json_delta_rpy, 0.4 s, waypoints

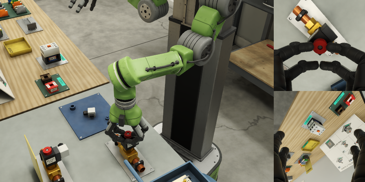R 196 -421 271, 46 -22 -86, 84 43 34, 126, tips 18 -74 147, 18 74 147, -18 74 147, -18 -74 147. L 520 165 100, 0 0 -100, -48 88 0, 19, tips 18 18 130, 18 -17 130, -18 -8 126, -18 8 126. Base. Camera 1005 664 830, -58 -54 -61, -68 73 0

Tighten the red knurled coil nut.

{"right": {"position": {"x": -0.2, "y": 0.0, "z": 0.0}, "rotation": {"roll": 0.3, "pitch": 0.1, "yaw": 0.4}, "index": {"index_x": 0.0, "index_y": -0.1, "index_z": 0.0}, "middle": {"middle_x": 0.0, "middle_y": -0.1, "middle_z": 0.0}, "ring": {"ring_x": 0.0, "ring_y": 0.1, "ring_z": 0.0}}, "left": {"position": {"x": 1.1, "y": -15.1, "z": 0.6}, "rotation": {"roll": -0.1, "pitch": 0.1, "yaw": -53.0}, "grip": 0.03, "thumb": {"thumb_x": 0.0, "thumb_y": -7.0, "thumb_z": -2.3}, "index": {"index_x": 0.0, "index_y": 9.6, "index_z": -4.1}, "middle": {"middle_x": 0.0, "middle_y": 2.0, "middle_z": 0.0}, "ring": {"ring_x": 0.0, "ring_y": -0.9, "ring_z": -0.1}}, "base": {"forward": 0.0, "left": -0.5, "turn_left": 0.0}}
